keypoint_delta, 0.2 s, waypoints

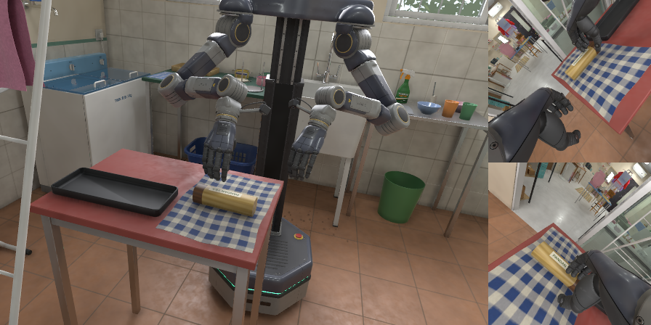R -19 419 816, 0 100 -1, -16 -1 -99, 43, tips 15 16 124, 21 75 126, 4 75 126, -13 76 122, -27 78 109. L 197 423 870, 0 100 0, 57 -1 82, 40, tips 15 -19 124, 21 -74 125, 4 -74 125, -12 -75 122, -28 -77 109. Base. Camera 501, 4 43 90, 100 -9 0

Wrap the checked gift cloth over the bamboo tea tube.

R487510551495500498505502505t500503499i500498500m500500500r500500500l500499500 L469516509502501504497501496t500500500i500500500m500500500r500499500l500500500 B500500500
